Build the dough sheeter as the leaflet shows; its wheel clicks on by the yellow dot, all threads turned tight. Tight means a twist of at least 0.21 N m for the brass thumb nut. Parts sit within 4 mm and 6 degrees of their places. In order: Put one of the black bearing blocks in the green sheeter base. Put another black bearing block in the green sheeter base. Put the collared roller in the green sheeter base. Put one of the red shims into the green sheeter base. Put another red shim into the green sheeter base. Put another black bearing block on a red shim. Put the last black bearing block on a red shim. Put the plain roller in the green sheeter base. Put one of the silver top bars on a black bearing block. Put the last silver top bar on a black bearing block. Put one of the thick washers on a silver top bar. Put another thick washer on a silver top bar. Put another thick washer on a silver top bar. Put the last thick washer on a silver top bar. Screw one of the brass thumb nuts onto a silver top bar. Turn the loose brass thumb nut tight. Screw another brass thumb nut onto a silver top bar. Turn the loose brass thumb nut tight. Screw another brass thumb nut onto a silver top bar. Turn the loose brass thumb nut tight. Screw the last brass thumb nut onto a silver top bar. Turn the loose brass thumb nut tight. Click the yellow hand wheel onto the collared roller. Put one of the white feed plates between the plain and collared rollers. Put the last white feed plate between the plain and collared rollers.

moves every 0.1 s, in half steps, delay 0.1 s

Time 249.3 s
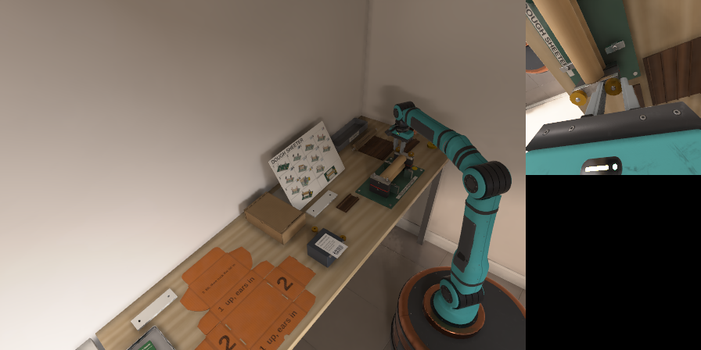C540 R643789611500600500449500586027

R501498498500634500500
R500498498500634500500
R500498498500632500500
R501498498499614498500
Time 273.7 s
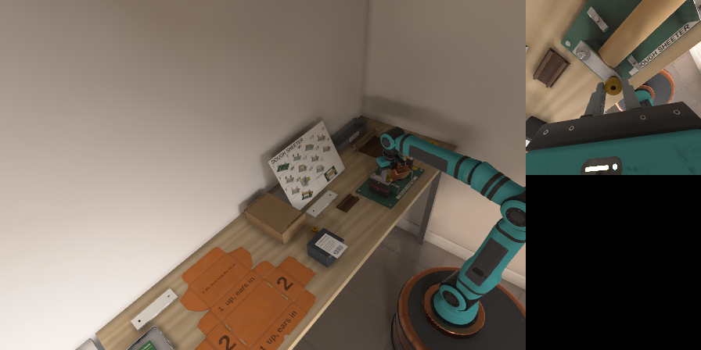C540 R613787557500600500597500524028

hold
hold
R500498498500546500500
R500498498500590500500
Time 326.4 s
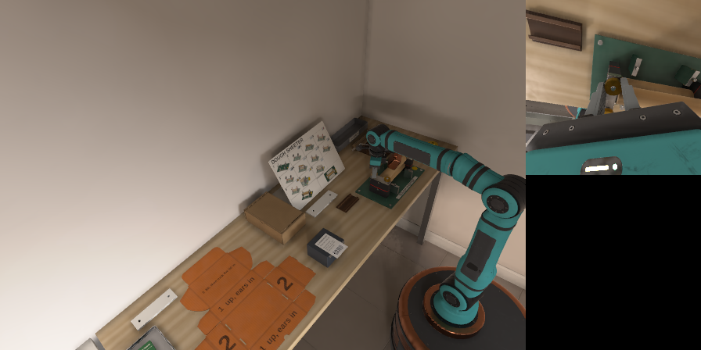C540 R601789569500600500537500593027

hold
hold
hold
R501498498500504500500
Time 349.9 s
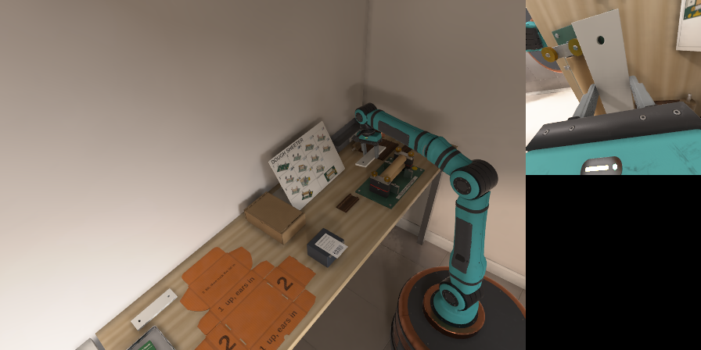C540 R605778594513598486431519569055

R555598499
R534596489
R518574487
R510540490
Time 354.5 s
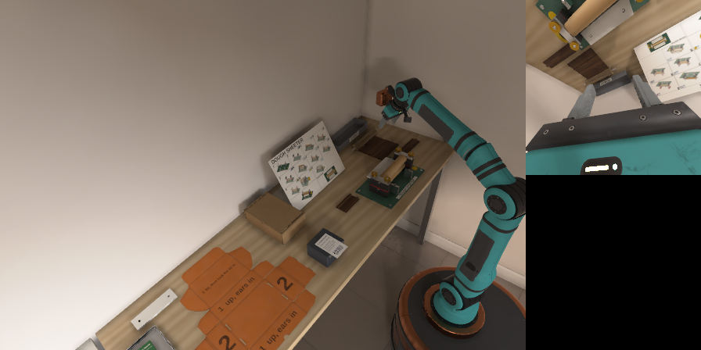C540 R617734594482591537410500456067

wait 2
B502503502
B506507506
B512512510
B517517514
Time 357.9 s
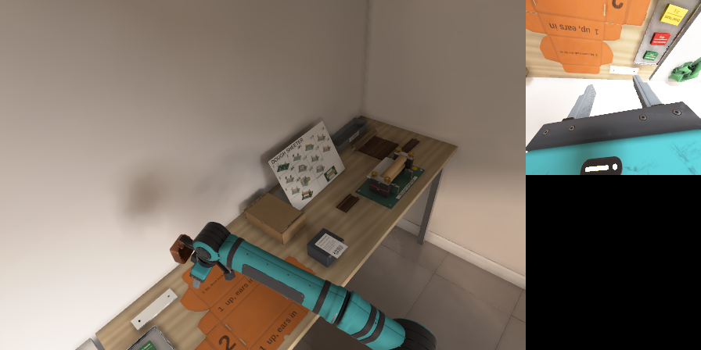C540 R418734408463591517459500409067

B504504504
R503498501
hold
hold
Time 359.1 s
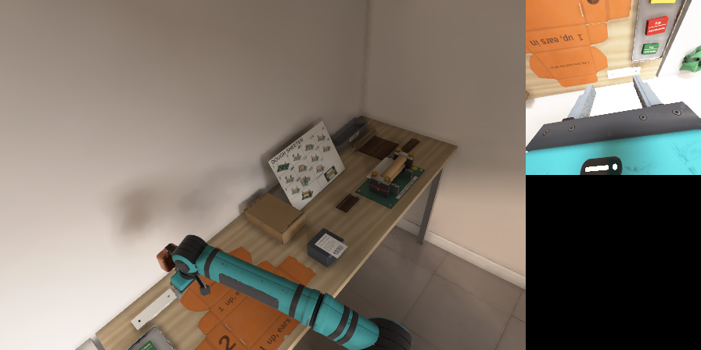C540 R402748409468594514437490423067

R408592538471580494500
R409594538472586492500
R408592538472588491500
R410594537474590490500
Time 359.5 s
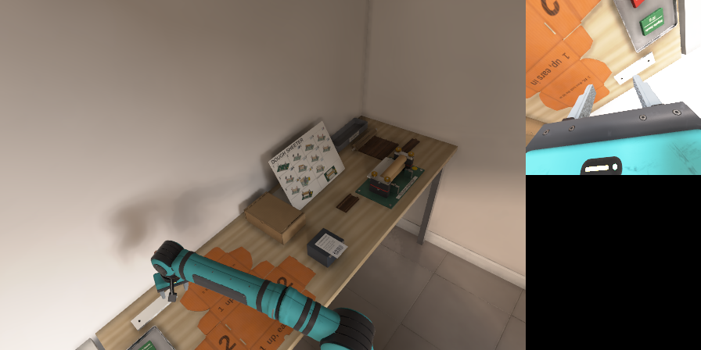C540 R385765416478597510408483464067

R409592539476592491500
R409592537479590489500
R408592538482586488500
R408594537486580488500
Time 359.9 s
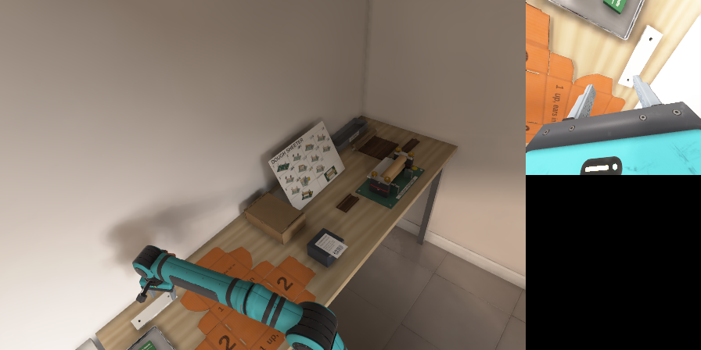C540 R368782423489599505403488521067

R409594538490576486500
R417598535493566488500
R427598530494554490500
R451586520497536495500
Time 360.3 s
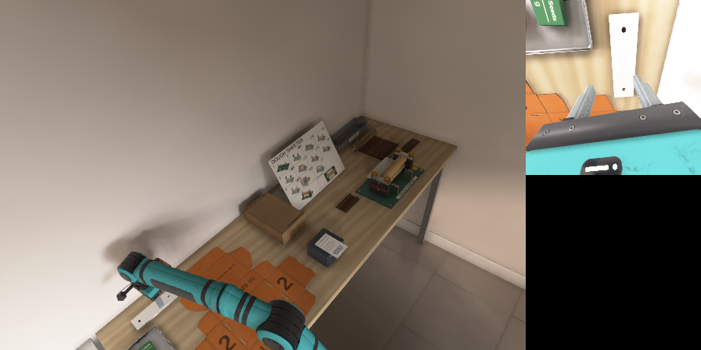C540 R352799430498600501421498561067

R473566512497520497500
R493538504
hold
hold
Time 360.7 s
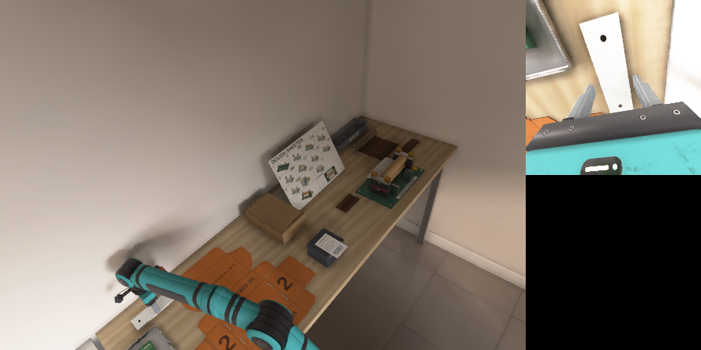C540 R347811432501600500429501571067

R501496499
hold
R501498499
R500506497501500501500
R500518497
R500526497
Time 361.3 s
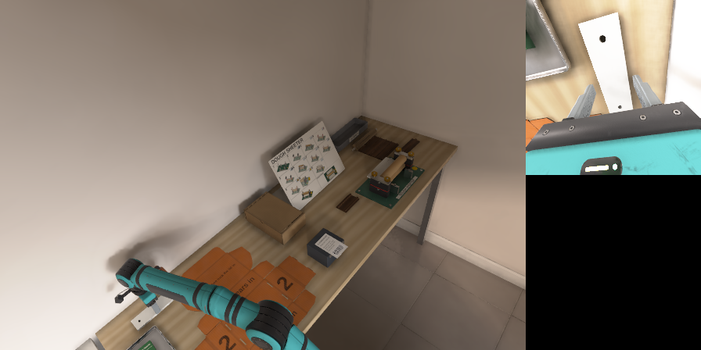C540 R347811432500600500429500570067

R501528499
R501518499
hold
hold
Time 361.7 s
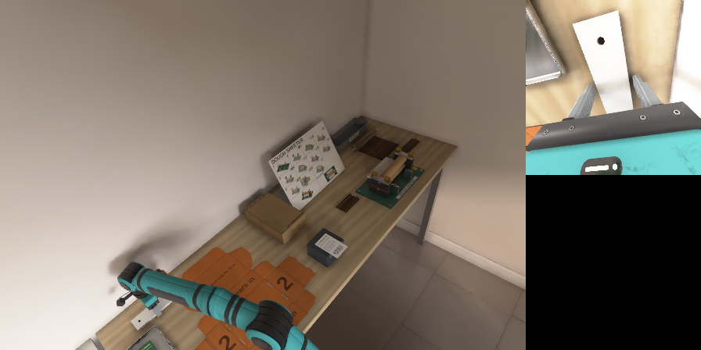C540 R346816432500600500429500570067

hold
R503498500500502500481
hold
hold
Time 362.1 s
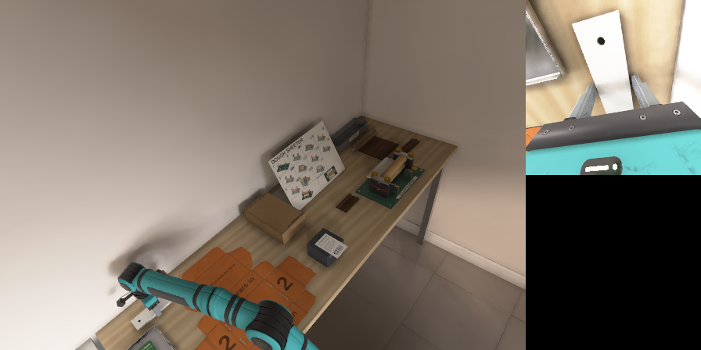C540 R346817432500600500429500571055

hold
R501496499500500500492
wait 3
R503474497
R503448497
R501406499
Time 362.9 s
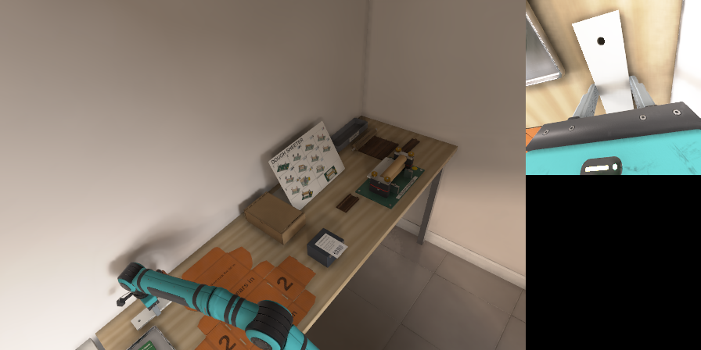C540 R346816432500600500430500571055

R504376499
R511356497
R525354489
R554366477
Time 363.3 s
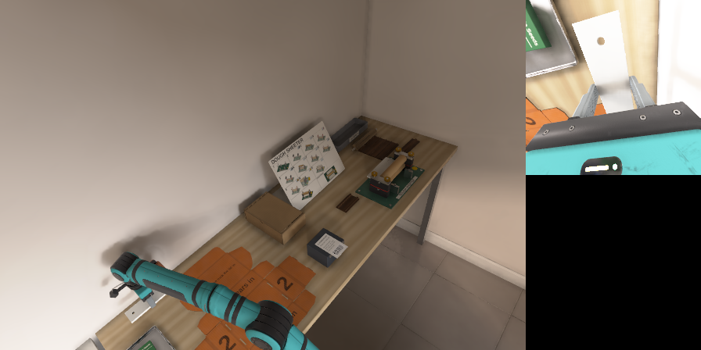C540 R347798432500600500430500571055

R582384466
R607406454
R623424447
R628440444
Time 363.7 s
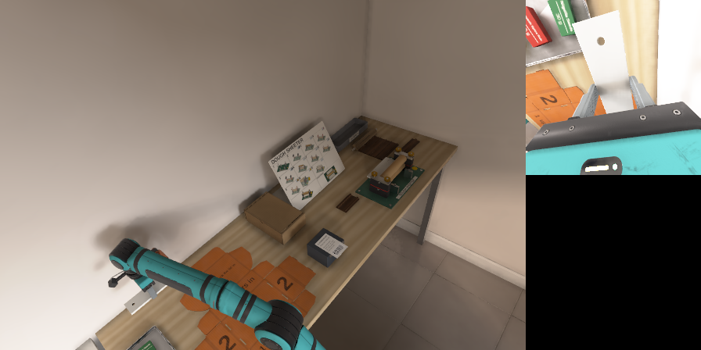C540 R359777427500600500430500571055

R634446444
R634450444
R635450443
R634450441
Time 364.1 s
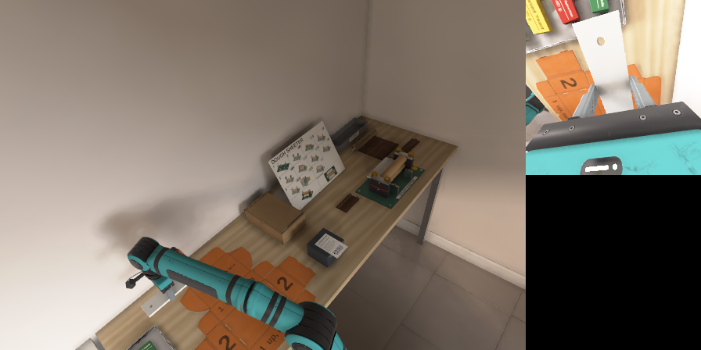C540 R381767417500600500430500571055

R634450441
R635450443
R635450443
R633450443
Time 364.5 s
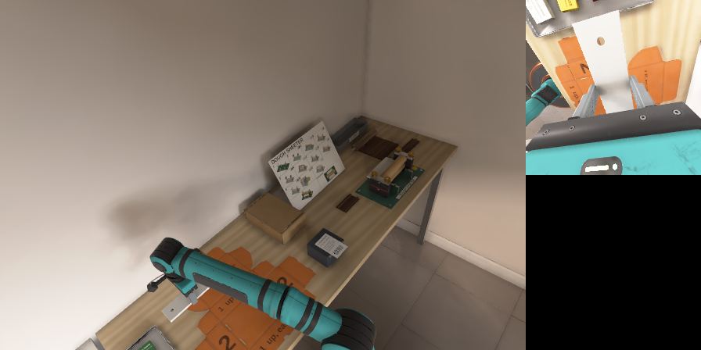C540 R405759407500600500430500571055

R627454445
R606462456500498500500
R579470466
R545482480
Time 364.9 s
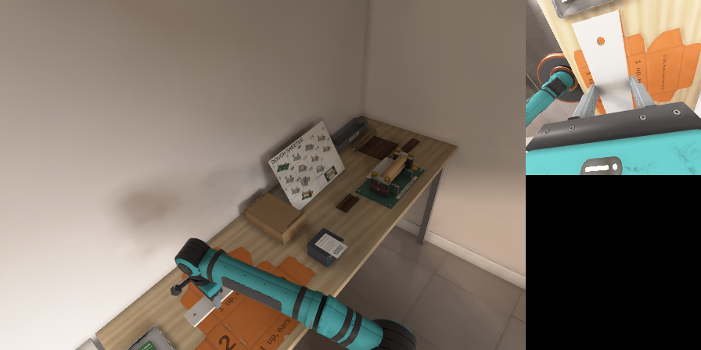C540 R427751398500600500430499571055

hold
hold
hold
hold
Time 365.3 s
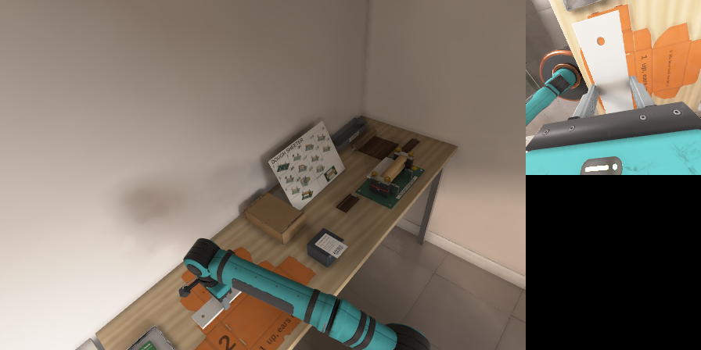C540 R432750396500600500429500570055

B498497496
B495491488
B491484478
B487478469
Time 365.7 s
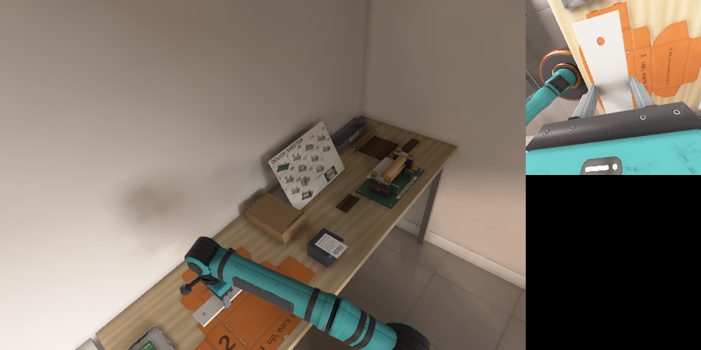C540 R433749399500600501430499572055

B482472460
B478466452
B475461445
B473457439
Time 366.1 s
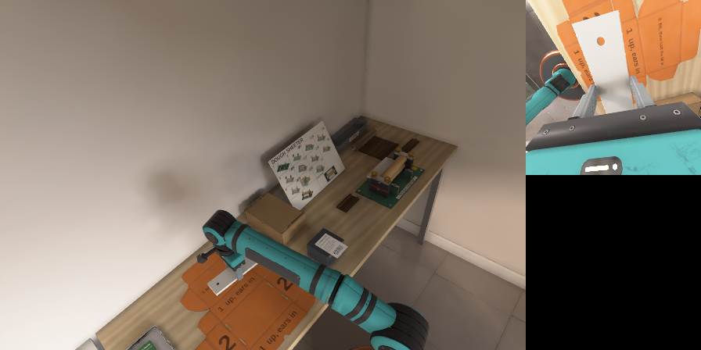C540 R445749426500600500439500579055

B470453432
B467450427
B464447423
B462445419
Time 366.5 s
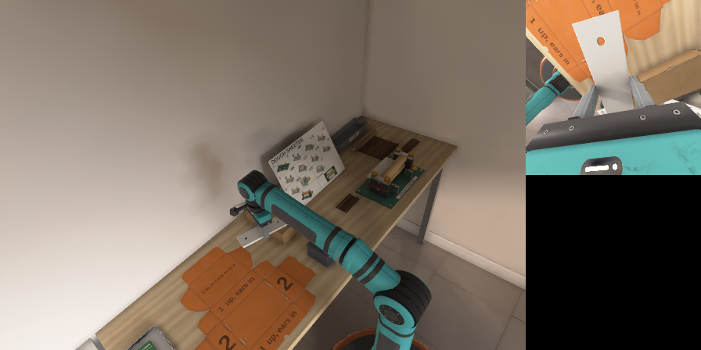C540 R471750470500600500455500589055

B461443417
B461442416
B461442416
B462443417
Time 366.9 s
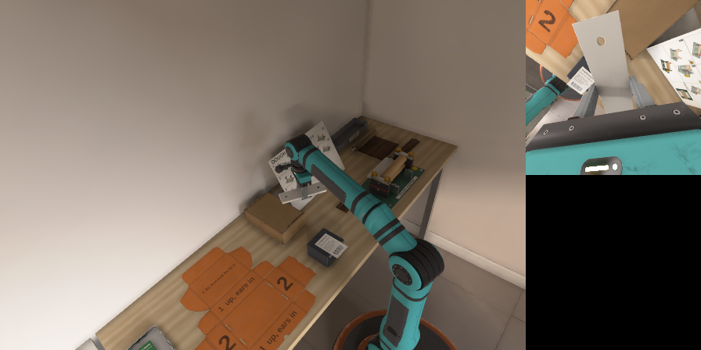C540 R515749515500600500478500598055

B462444419
B464446422
B466449425
B468453430
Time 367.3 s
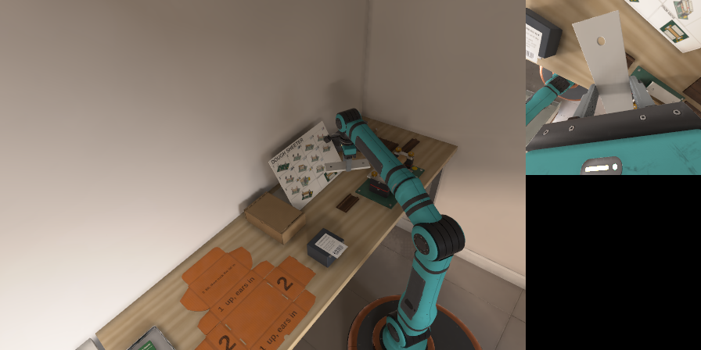C540 R569749548500600500502500600055

B471456436
B474460443
B478465450
B482471458
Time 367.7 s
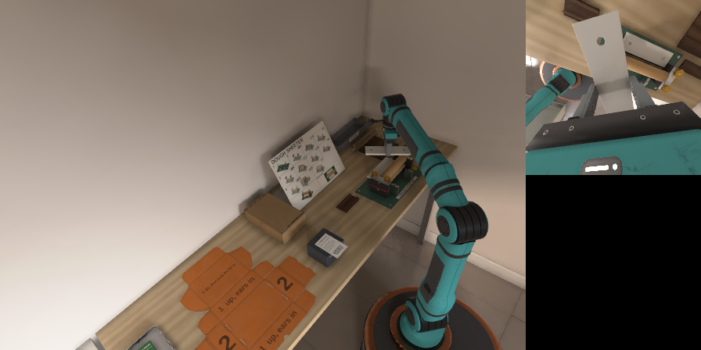C540 R616749565500600500521500598055

B486477467
B490483476
B493489485
hold
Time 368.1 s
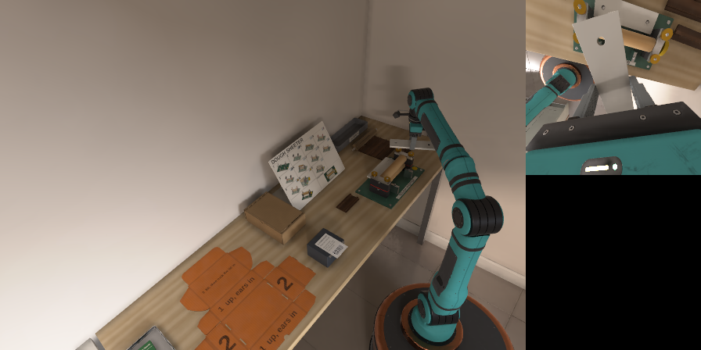C540 R642749570500600500531500595055

hold
hold
hold
hold
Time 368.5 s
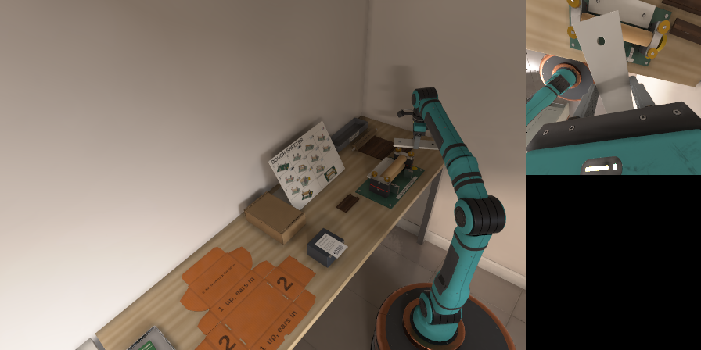C540 R645749570500600500532500595055

hold
hold
R499520496503488501500
R495546497506470504500
R491586497511438507500
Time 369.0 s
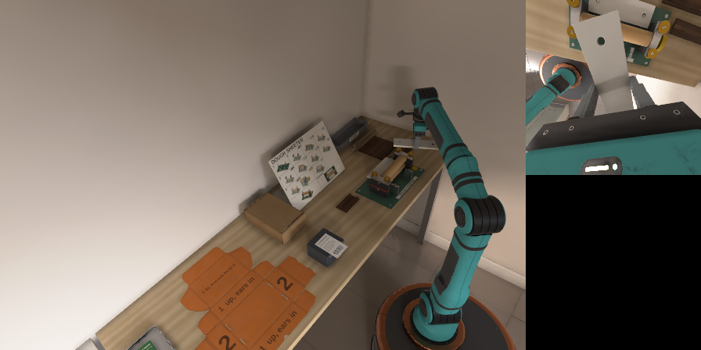C540 R645750570500600501530499595055

R487612499517410510500
R486628500524390508500
R484630504528384506500
R480632509528394503500
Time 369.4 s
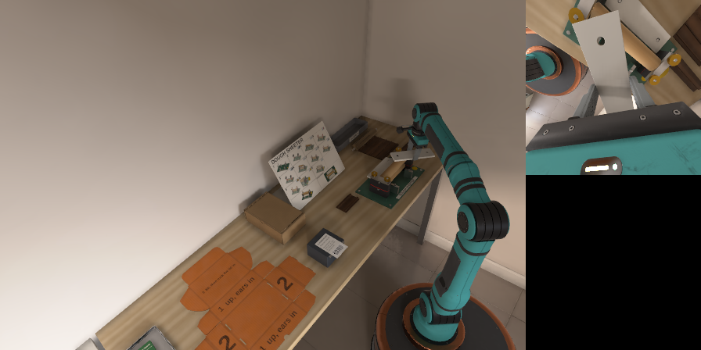C540 R643768571493599507483492598055

R478634513525410503500
R481616513518442501500
R486588509
R492550503
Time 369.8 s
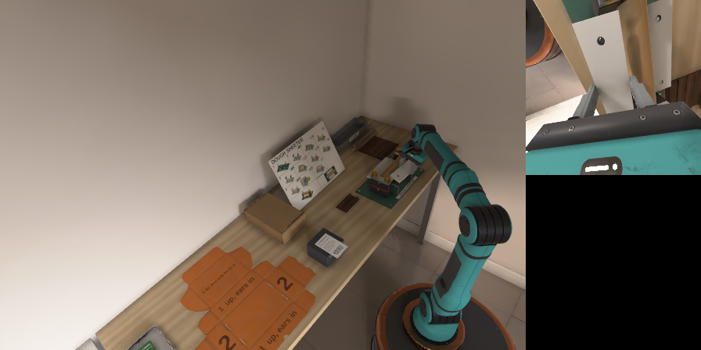C540 R639792573485598515434479572055

hold
R499504499
hold
hold
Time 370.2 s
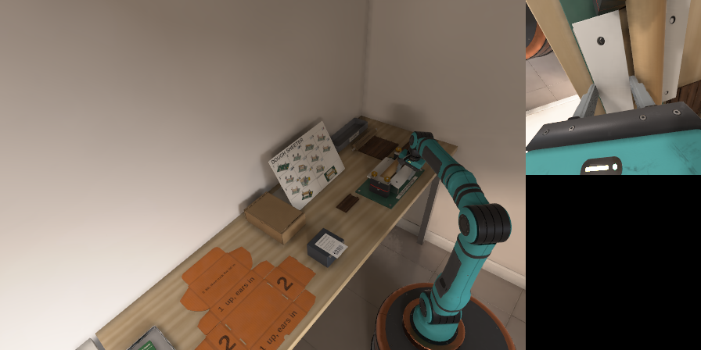C540 R638798574484597516432477570055

R500500500499498499500
R500502500
R499508501
R497510500
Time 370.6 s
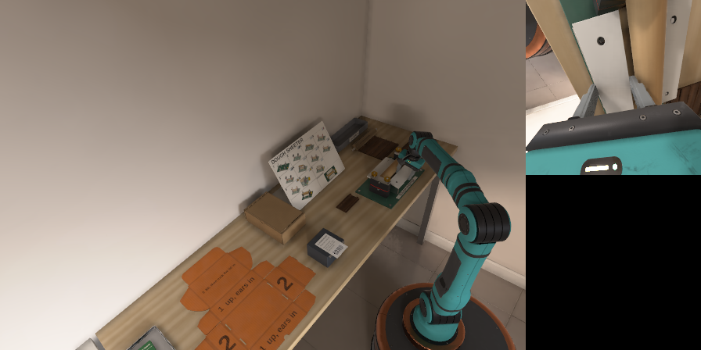C540 R638799574485598515431478569055

R497510500
R497508500
R499504499
hold
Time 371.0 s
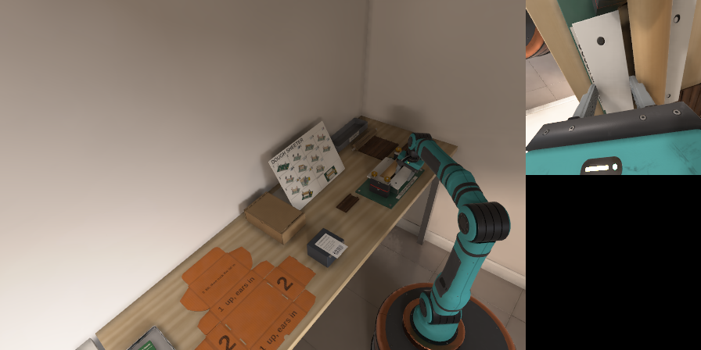C540 R638801575485598515431478569055

hold
R500498497
hold
R500498497500500500510
R500498497500500500504
R500494497
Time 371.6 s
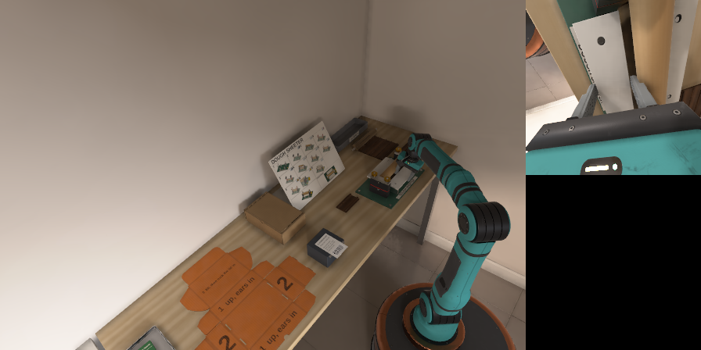C540 R638802574485598515431479569063

R499480499
R504460493
R511426489500500500500
R517400489500500500540
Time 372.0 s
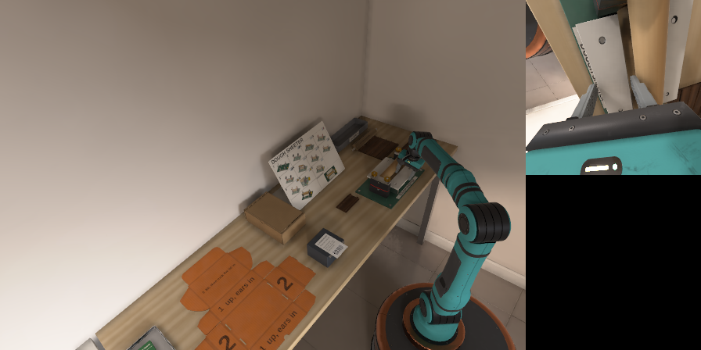C540 R638798574485598515431479569059

R527382504496500496540
R537380523492500492536
R544384544487500487500
R550390555484500484500
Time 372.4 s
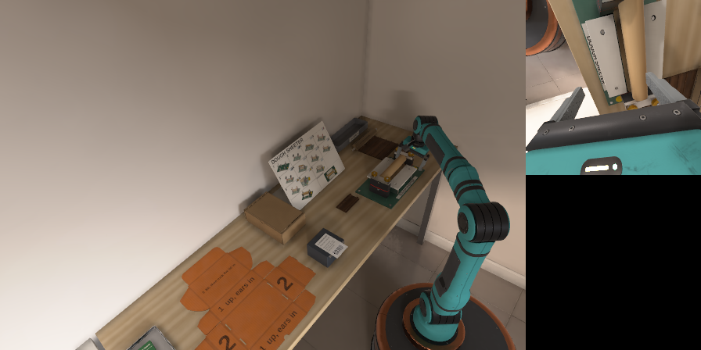C540 R643778576488599512430483570109

R551394559483500483500
R547402558484500484500
R538420547489500489500
R528440534492500492500
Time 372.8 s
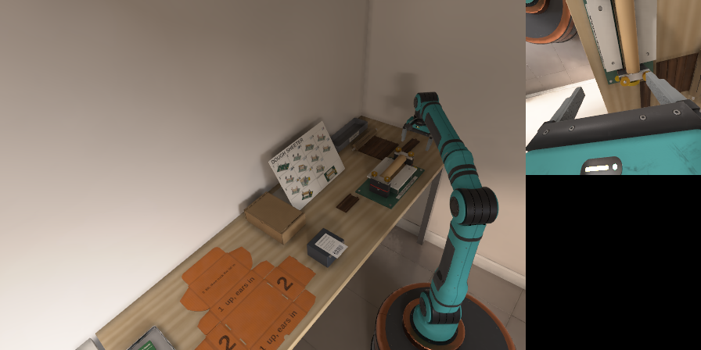C540 R652760586497600503429496571109

R517466517
R507484507
hold
hold
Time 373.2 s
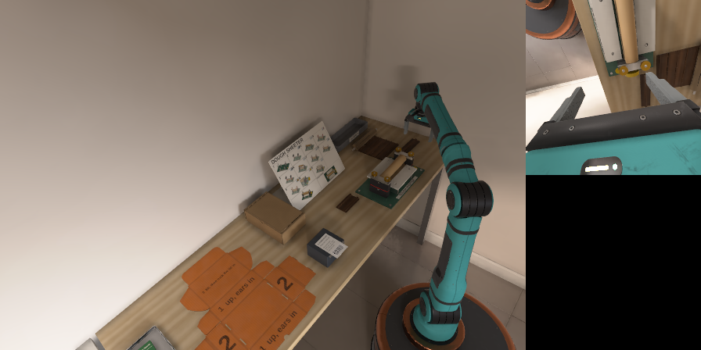C540 R654755590500600500429500571109

hold
hold
hold
hold
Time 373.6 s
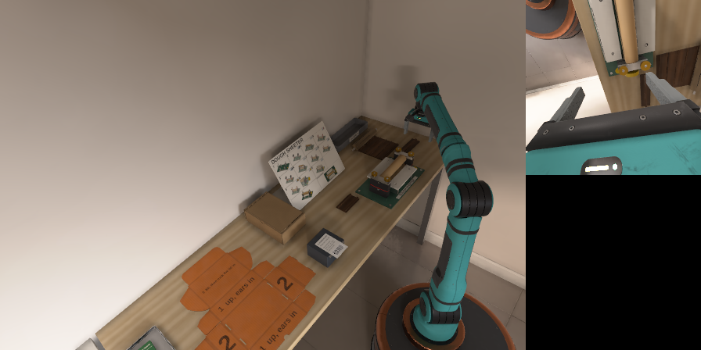C540 R654755590500600500429500571109

hold
hold
hold
hold
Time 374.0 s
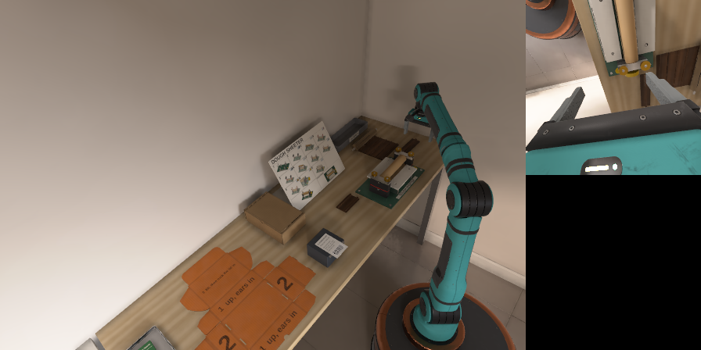C540 R654755590500600500429500571109

done
